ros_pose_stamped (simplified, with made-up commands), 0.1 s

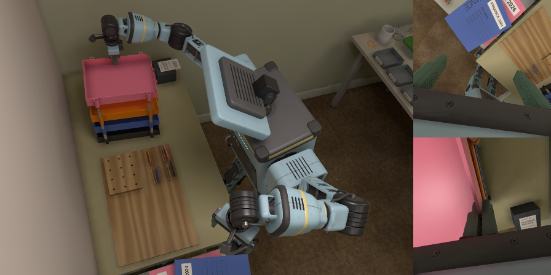R 416 -654 317, 0 0 -100, -19 -98 0, 3. L 358 371 569, 1 -1 -100, 45 -89 1, 110. Base. Camera 649 627 1611, -29 -47 -83, -91 42 8
right_pose: {position: {x: 0.4160, y: -0.6538, z: 0.3168}, orientation: {x: -0.995, y: 0.097, z: -0.002, w: 0.001}}
right_gripper: {position: 0.0035}
left_pose: {position: {x: 0.3582, y: 0.3709, z: 0.5686}, orientation: {x: 0.973, y: 0.232, z: 0.002, w: 0.003}}
left_gripper: {position: 0.1100}
base: {forward: 0.0000, left: 0.0000, turn_left: 0.000}

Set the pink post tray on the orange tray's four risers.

right_pose: {position: {x: 0.4159, y: -0.6520, z: 0.3146}, orientation: {x: -0.995, y: 0.097, z: -0.003, w: 0.008}}
right_gripper: {position: 0.0000}
left_pose: {position: {x: 0.3578, y: 0.3712, z: 0.5687}, orientation: {x: 0.973, y: 0.232, z: 0.002, w: 0.003}}
base: {forward: 0.0000, left: 0.0001, turn_left: 0.000}
